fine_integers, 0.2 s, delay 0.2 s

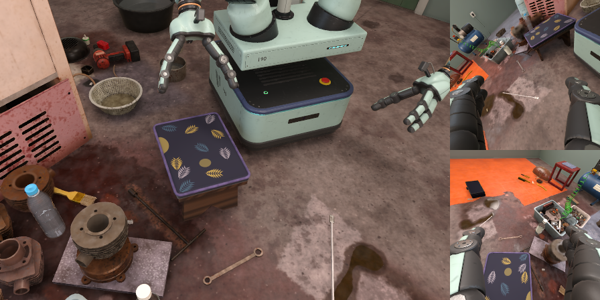R 450 -488 573, 78 -12 -62, -5 -99 12, 152, tips 0 -92 177, 15 90 178, -15 90 178. L 559 102 413, 6 -84 -53, -90 19 -40, 152, tips 0 92 177, 15 -91 178, -15 -91 178. Camera 1142 -688 1090, -64 26 -73, 33 94 4
44962,-48819,57281,27127,72,13027,15230,0,-9175,17672,1517,9013,17823,-1517,9013,17823,55861,10193,41296,13070,-20204,11666,15230,0,9205,17655,1517,-9066,17798,-1517,-9066,17798

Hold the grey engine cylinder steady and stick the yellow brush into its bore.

44960,-48824,54604,27127,56,13041,15230,0,-9174,17672,1517,9011,17824,-1517,9011,17824,55853,10210,38617,13073,-20191,11670,15230,0,9206,17655,1517,-9065,17799,-1517,-9065,17799
